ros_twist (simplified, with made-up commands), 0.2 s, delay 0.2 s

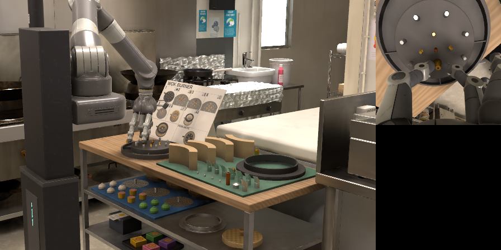R 451 301 74, -5 -4 -100, -75 -66 6, 12, tips 0 -20 175, 30 110 168, 0 16 177, -30 110 168. Camera -743 -1751 632, 56 80 -21, 82 -57 1

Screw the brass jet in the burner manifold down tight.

twist: {linear: {x: -0.002, y: 0.003, z: -0.001}, angular: {x: 0.01, y: -0.01, z: -0.80}}
gripper: {position: 0.015}
thumb: {thumb_x: 0.000, thumb_y: -0.026, thumb_z: 0.006}
index: {index_x: 0.000, index_y: 0.000, index_z: 0.000}
middle: {middle_x: 0.000, middle_y: 0.011, middle_z: -0.001}
ring: {ring_x: 0.000, ring_y: 0.000, ring_z: 0.000}
